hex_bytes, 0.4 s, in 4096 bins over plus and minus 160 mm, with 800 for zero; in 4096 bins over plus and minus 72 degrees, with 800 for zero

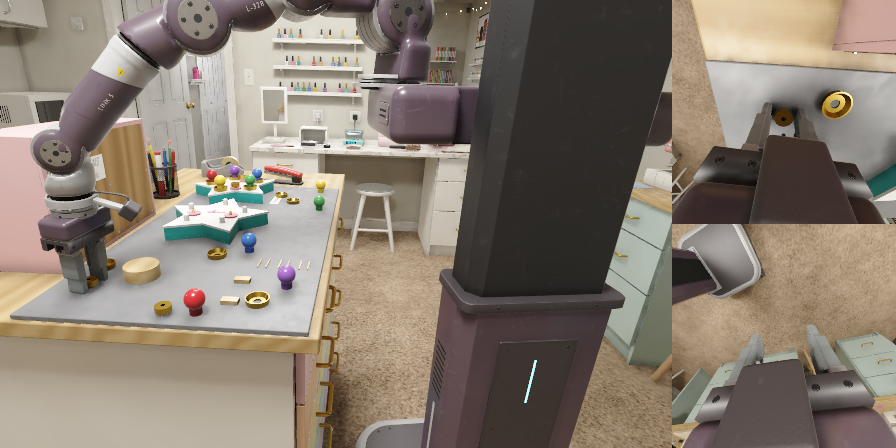R 511 170 1047, 0 100 0, 13 0 99, 63. L -411 325 585, -5 100 4, 18 -3 98, 35. Base. Camera 348, 1 35 94, 100 -2 0

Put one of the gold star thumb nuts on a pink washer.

80080080080080080053D8258096CB809804755A12800800800
